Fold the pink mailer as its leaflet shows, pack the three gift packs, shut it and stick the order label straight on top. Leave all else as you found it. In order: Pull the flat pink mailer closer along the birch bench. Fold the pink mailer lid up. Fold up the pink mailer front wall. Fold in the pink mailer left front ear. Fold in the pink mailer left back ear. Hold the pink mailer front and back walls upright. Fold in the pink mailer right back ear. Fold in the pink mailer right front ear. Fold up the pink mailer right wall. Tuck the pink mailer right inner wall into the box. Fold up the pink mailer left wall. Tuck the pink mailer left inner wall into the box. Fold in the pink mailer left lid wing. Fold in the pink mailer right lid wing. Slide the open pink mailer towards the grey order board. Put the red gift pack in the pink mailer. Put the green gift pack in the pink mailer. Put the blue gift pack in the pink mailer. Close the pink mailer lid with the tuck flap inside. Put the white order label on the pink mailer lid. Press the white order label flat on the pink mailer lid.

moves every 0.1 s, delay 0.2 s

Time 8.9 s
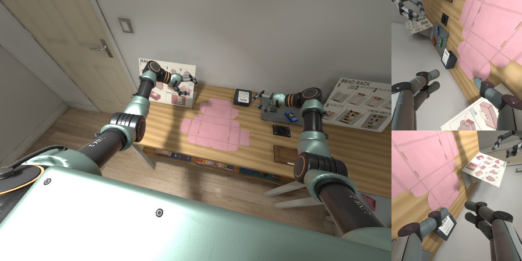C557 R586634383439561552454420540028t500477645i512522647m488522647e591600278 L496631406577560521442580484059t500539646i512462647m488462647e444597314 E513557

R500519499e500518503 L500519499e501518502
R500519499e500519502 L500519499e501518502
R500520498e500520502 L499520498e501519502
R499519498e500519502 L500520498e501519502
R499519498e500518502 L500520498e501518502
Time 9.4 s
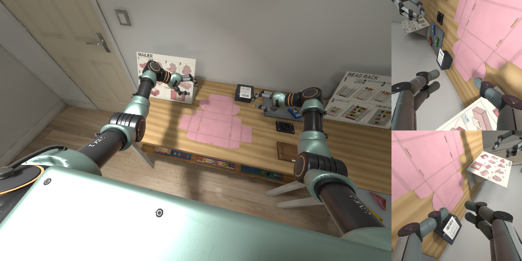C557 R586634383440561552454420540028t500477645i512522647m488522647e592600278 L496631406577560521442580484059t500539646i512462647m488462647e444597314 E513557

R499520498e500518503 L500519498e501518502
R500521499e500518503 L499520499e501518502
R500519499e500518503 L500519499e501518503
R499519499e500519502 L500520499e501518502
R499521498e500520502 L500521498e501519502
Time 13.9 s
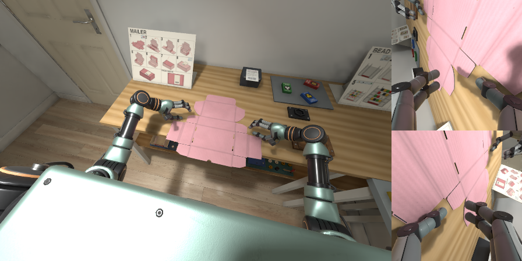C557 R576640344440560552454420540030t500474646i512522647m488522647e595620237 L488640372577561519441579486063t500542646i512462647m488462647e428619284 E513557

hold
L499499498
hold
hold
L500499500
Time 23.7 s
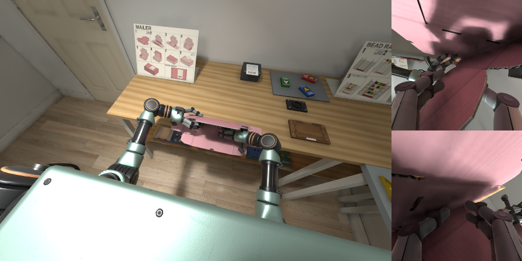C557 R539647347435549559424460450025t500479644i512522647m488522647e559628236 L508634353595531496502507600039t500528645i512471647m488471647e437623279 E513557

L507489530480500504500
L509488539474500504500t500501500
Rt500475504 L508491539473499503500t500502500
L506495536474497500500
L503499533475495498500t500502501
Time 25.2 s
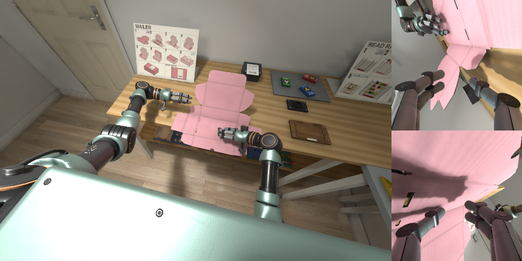C557 R538645344436551557423458452041t500464648i512522647m488522647e558628234 L490632380596527497478585549042t500530646i512471647m488471647e432609301 E513557

R498489504487505506500t500515498 L488501468486486507500
R498492507481506508500t500518497 L489501462484485507500
R499495508478507509500t500516498 L492502457483484507500
R499496509476508509500t500509498 L494503452482482508500
R499497509475509510500 L499503444483482507500
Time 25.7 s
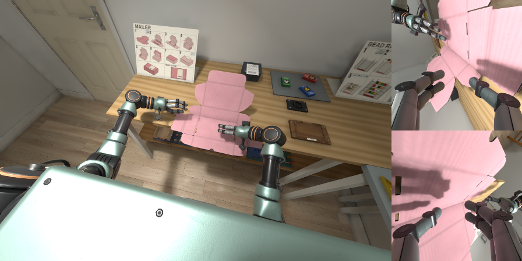C557 R537640346435557551425442468034t500471647i512522647m488522647e557626242 L484634365591539511459589519042t500530646i512471647m488471647e416618277 E513557

R499497510473509511500 L504504435485483507500
R499498510473509511500 L512505432490487505500
R499498510474509510500 L520507436495491503500
R499503509478508508500 L526517445498493501500
R500507506483506507500 L529527458499495501500
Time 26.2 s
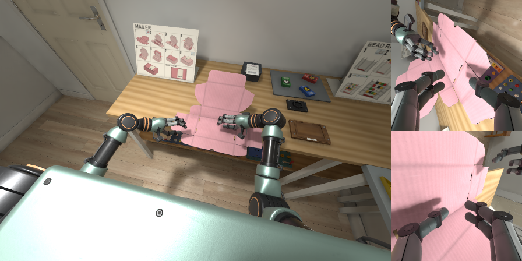C557 R536639351430564532436424512028t500477645i512522647m488522647e561621258 L486637334580554525448584484042t500530646i512471647m488471647e406618245 E513557

R500514503490503504500 L527530475
R501519501 L523524494
R500521500 L519515511
R499518500 L516505521
R499514499 L513497521500500500500
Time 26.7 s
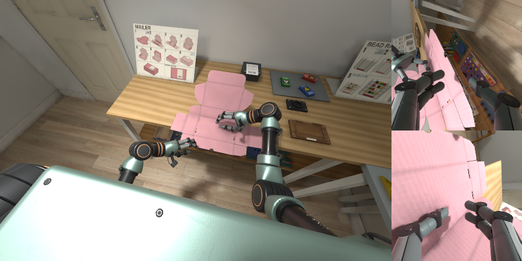C557 R536645354427564523444424533026t500478645i512522647m488522647e563619263 L499649321578555530448583479042t500530646i512471647m488471647e433625228 E513557

Rt500490504 L509491516
Rt500486505 L504486510
Rt500484506 L502481506500502501500
Rt500481506 L504476508500505502500t500498499
Rt500479506 L507473512499507502500
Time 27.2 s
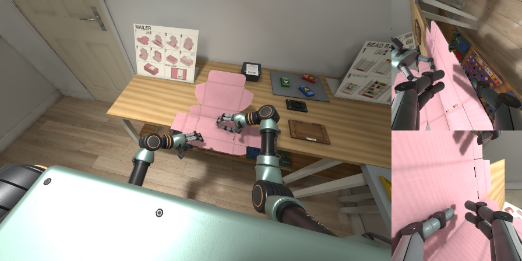C557 R536647354428565524443425532017t500487642i512522647m488522647e563619263 L504646329578556529448583479044t500532646i512471647m488471647e440627237 E513557

Rt500477506 L509474518500507502500t500494499
R499508497499500501500t500475506 L510478523500506502500t500493499
R499509497t500473506 L510485527500504501500t500492499
Rt500472506 L510491529500503501500t500491499
Rt500470506 L510499530500502501500t500491499
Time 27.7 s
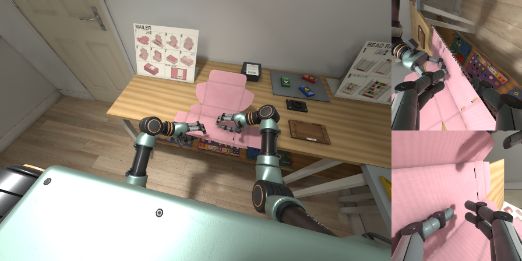C557 R536647355428564525443424532019t500486642i512522647m488522647e563619263 L507635337578559520443580484046t500535646i512471647m488471647e445629255 E513557

Rt500469506 L510505529500502501500
Rt500467506 L507506521t500493499
R499511496t500466505
Rt500465505 L501501502
Rt500464504 Lt500501501
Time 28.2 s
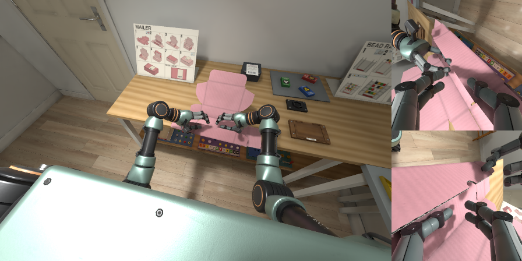C557 R536647355427564525444424532021t500484643i512522647m488522647e563619263 L511636349577561517441579485037t500525644i512471647m488471647e449627266 E513557

Rt500464504 L500500500t500502501
Rt500464504 L498497491501499500500t500503501
Rt500464504 L494494479501498499500t500504501
Rt500463504 L490495470t500505501
L488499468500499498500t500505501
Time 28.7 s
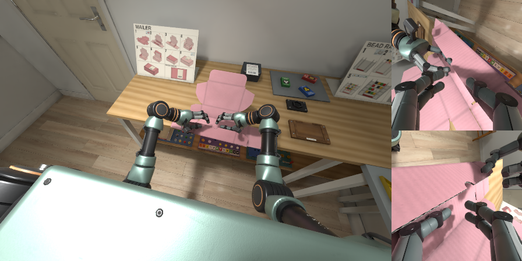C557 R536646355427564525444424531023t500482644i512522647m488522647e563619263 L510635346577561518441579485037t500525645i512471647m488471647e448628262 E513557

Rt500462503 L483503469501501498500t500504501
L477506472502504499500t500502500
Rt500462503 L471509478504509500500
L468511486506513500500t500499499
L465514491508516501500
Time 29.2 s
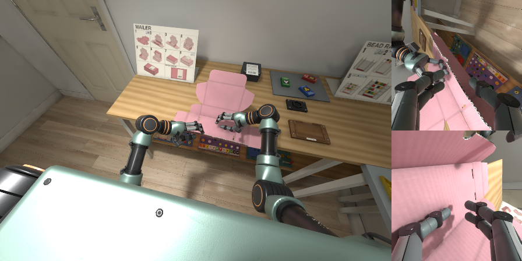C557 R536646355427564525444423531024t500480644i512522647m488522647e563619264 L501636331579559518442581489043t500531646i512471647m488471647e429627249 E513557

Rt500463503 L466514494508517501500
L477509497506512501500
L491504499
L500501500
hold
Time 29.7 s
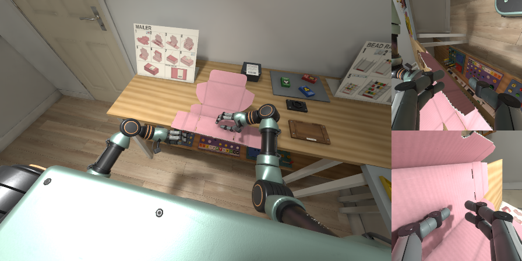C557 R536646355427564525443424531025t500480644i512522647m488522647e564619263 L486641326581558506442580513042t500530645i512471647m488471647e407618251 E513557

hold
Rt500463503
L502499501
L503499502
hold
hold
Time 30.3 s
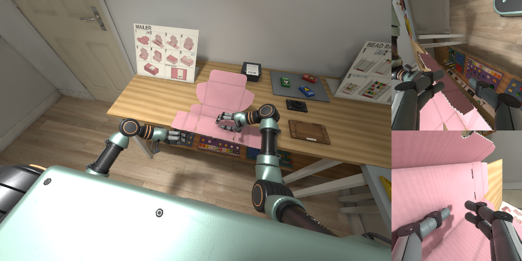C557 R536646355427564525443424531025t500480644i512522647m488522647e563619263 L486641326581558506442580513042t500530645i512471647m488471647e407619252 E513557

hold
R501515494 L500501499
R500515491 L500501496 B503500500
R500515488 L499500493 B507500500
R499515485 L499499492 B510500500
R499515485 L499500492 B510500500
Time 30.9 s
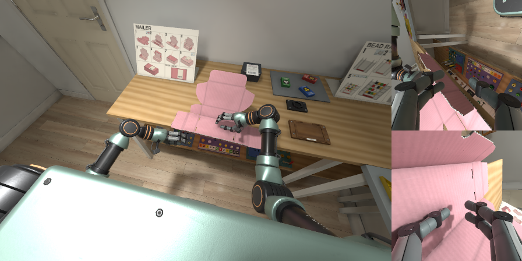C557 R536646354427564526443423531025t500480644i512522647m488522647e563619263 L486642325581558506441580513042t500530645i512471647m488471647e406618251 E513557

R499515486 L500500492 B509500500
R500515489 L500499495 B506500500
hold
hold
L501500500
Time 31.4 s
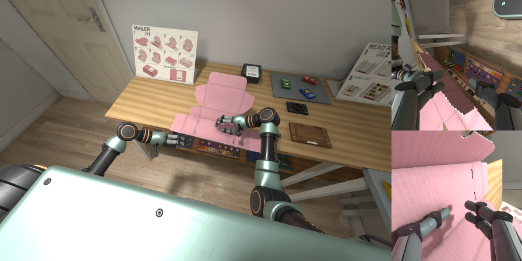C557 R535646350427564525444424531025t500480644i512522647m488522647e562621259 L485642322581558506441580513042t500530645i512471647m488471647e403616248 E513557

hold
hold
R502508499499500500500
R502515497497500501500
R503518496t500464502
Rt500466502
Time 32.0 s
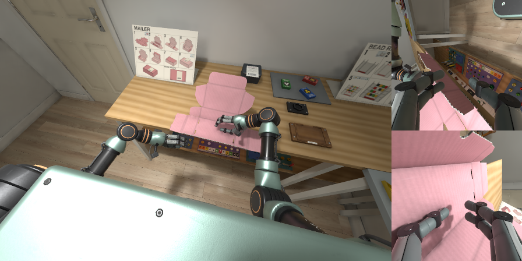C557 R535645351427563525444423531027t500477645i512522647m488522647e562621260 L485642322581558506441580513042t500530645i512471647m488471647e403616248 E513557

hold
Rt500465503
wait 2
L500502507502504501500t500492500i500509500m500509500
L499504512504508501500t500489500i500512500m500512500
L498505515505509501500t500489500i500512500m500512500
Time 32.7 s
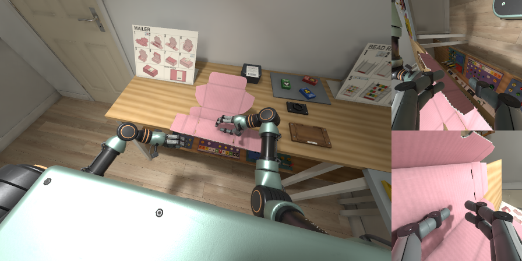C557 R535646351427563525444423532025t500480643i512522647m488522647e562621260 L485642322581558505441580513041t500530645i512471647m488471647e404616249 E513557

L498505515505509501500t500489500i500512500m500512500
L498505515505510502500t500498499i500503499m500503499
L498505514504509502500t500490496i500509497m500509497
L499505515504509502500t500496501i500504500m500504500
Rt500464504 L501505516504508502500t500498502
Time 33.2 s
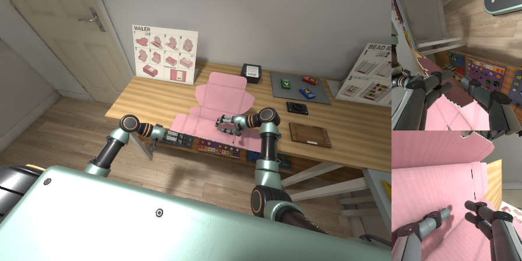C557 R535646351427563525444423532025t500480643i512522647m488522647e562621260 L483644329580560497444577531014t500516645i512485646m488485646e409619258 E513557

L508503520503506501500t500500502
L515501525501505501500t500494497i500505498m500505498
L519496528500505500500t500499500i500501500m500501500
L521492528500506500500
L526490521500507501500i500498501m500497501
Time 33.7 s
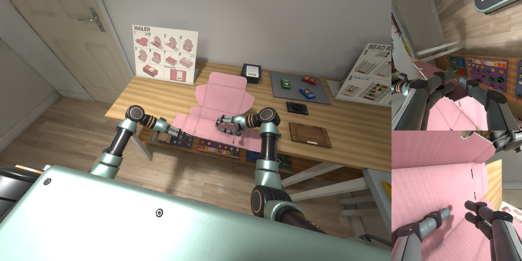C557 R535646351427563525444423532025t500480643i512522647m488522647e562621260 L486646339578561490447574541002t500510644i512491646m488491646e423622271 E513557

L531489514500507501500m500497501
L534492503500506501500
L533495495500506501500m500497501
L528499488500505500500m500499501
L521502486500504500500i500497501
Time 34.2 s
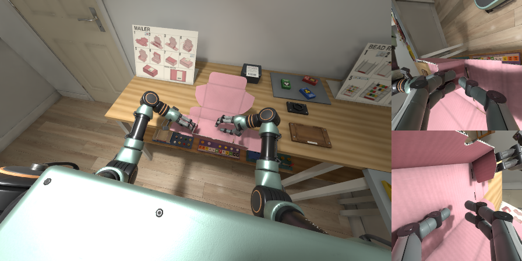C557 R535646350427563525444423532024t500480643i512522647m488522647e562621259 L500641346576562480452574547004t500512646i512492646m488490646e441622282 E513557

Rt500464505 L506503494m500501500
L492501506500499500500i500497502
L470501517500495500500i500497501
Rt500463504 L453501522499493500500
R501515497498500499500 L445501524498492500500i500499500
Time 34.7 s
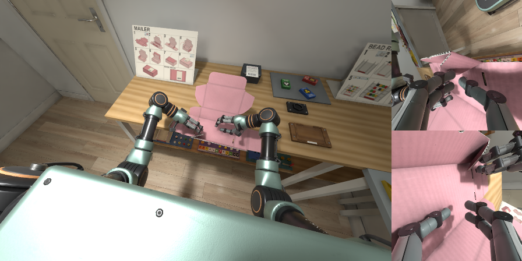C557 R535646351427563525444423532023t500481644i512522647m488522647e562621259 L503641344576561478454574549005t500512646i512489647m488489647e440622282 E513557

L447502527495492500500i500501500
Rt500462503 L467504532489488499500
L487506540483484499500
L502507546483484500500
L509506549487487500500
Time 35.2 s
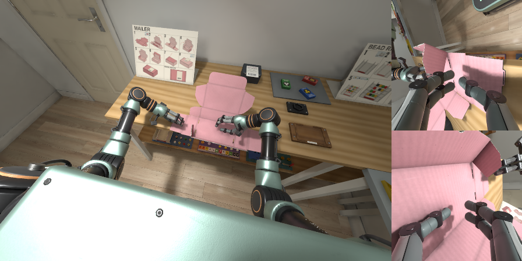C557 R535646351427564525444424532024t500481644i512522647m488522647e562621260 L480643359580559485447579530006t500512646i512489647m488489647e426615291 E513557

L513504546491490501500
L515503539493493502500
L516502534494494502500
Rt500461502 L517502527492492504500
Rt500462502 L519502516486488506500
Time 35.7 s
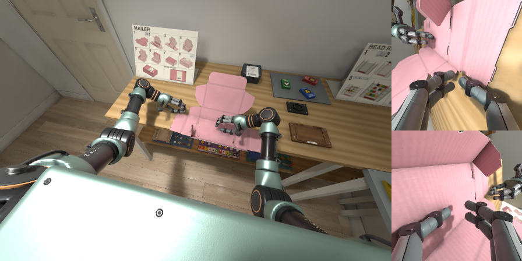C557 R535646350427564525444424532024t500481644i512522647m488522647e562621259 L485645381582556488444583503005t500512646i512489647m488489647e438600312 E513557

L520502506480485507500
R502516496 L520502501478483507500
L516502499482486506500
L509501499491493504500
hold
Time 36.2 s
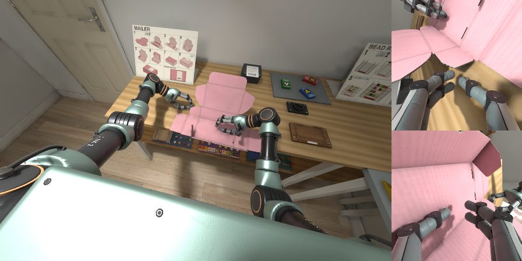C557 R535646350427564525444424532024t500480643i512522647m488522647e562621259 L495646387579560490440572465005t500512646i512489647m488489647e445596315 E513557

hold
Rt500462504
Rt500461504 L502501495
L506501485499499500500
L507499476498499500500
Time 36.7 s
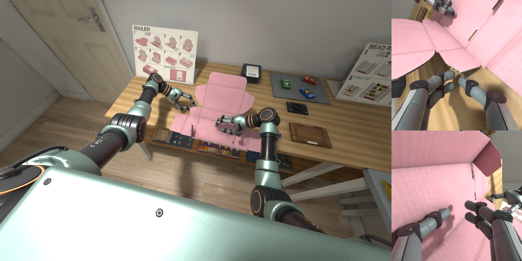C557 R535646350427564525444424532024t500481643i512522647m488522647e562621259 L496646387578562490440569460005t500512646i512489647m488489647e445598314 E513557

L504495472
Rt500461503 L503491473
L509489473500499500500i500501499
L517488478
L524490482499499499500
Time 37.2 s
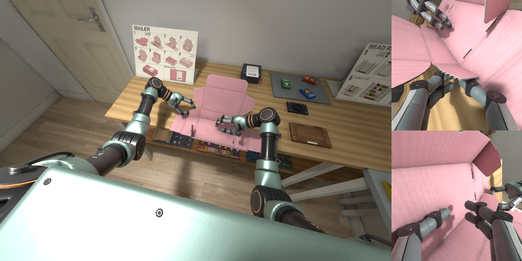C557 R535646350427564525444424532024t500480643i512522647m488522647e562621259 L498644374578562490440568458005t500512646i512490647m488489647e443612300 E513557

L529494489
L532499496i500498501
Rt500461503 L528502501500499500500i500498501
L520504503m500497501
L505503502
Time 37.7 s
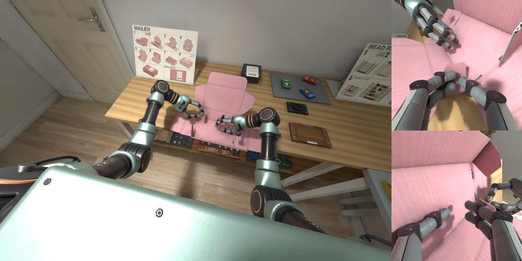C557 R535646351427564525444424532024t500480643i512522647m488522647e562621259 L511640368579561491442568456004t500512646i512490646m488492646e451615296 E513557

L488499499m500497501
L470498500500501500500m500497501
L457500507
L449501513500501500500m500499500
L446500515m500501500
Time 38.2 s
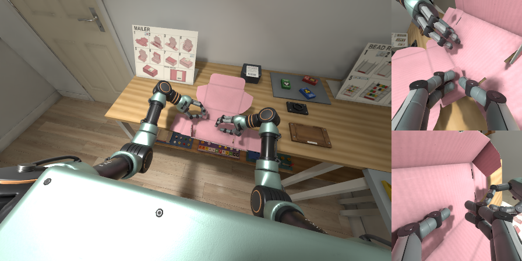C557 R535646351427564525444423532024t500480643i512522647m488522647e562621260 L505640368579561491442569457005t500512646i512489647m488489647e444614297 E513557

L456499512
L477499506
hold
L502500500
hold
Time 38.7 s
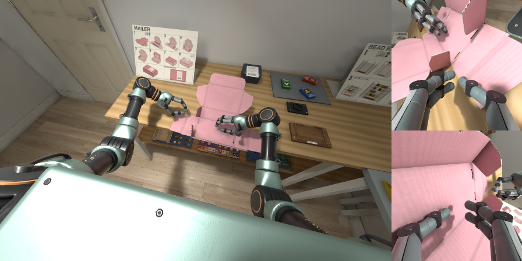C557 R535646350427564525444424532024t500480643i512522647m488522647e562621259 L485640373579561491442569457005t500512646i512489647m488489647e433610300 E513557

Rt500461504
hold
L501501501
R502516496
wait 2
L500500498493499498500t500507500i500493500m500493500
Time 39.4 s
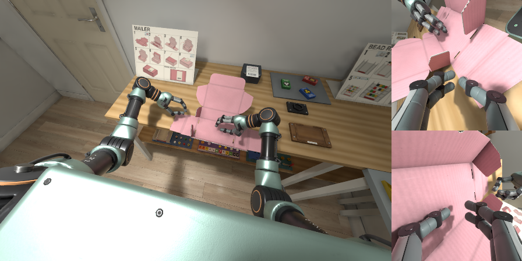C557 R535646350427564525444424532025t500480644i512522647m488522647e562621259 L485640373579561491441569457005t500512646i512489647m488489647e433610300 E513557

Rt500462503 L498499495487497496500t500516500i500484500m500484500
L496499494484495495500t500523500i500477500m500478500
L496500494484495494500t500527500i500474500m500473500
L497500494484496494500t500528500i500471500m500471500
L498500495484496495500t500527500i500471500m500470500
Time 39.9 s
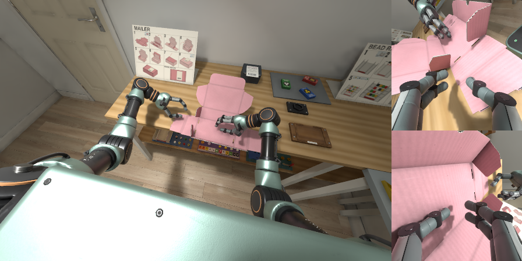C557 R535646350427564525444424532025t500480644i512522647m488522647e562621259 L484640371584553484449562440046t500533646i512469647m488470647e431609301 E513557

L499501495484496495500t500527500i500472500m500475500
L500502495483496496500t500527499i500472498m500472498
L501503496483496496500t500527493i500471492m500471492
L502503496483496497500t500524488i500471486m500469486
L503505496483496498500t500526482i500471482m500470482
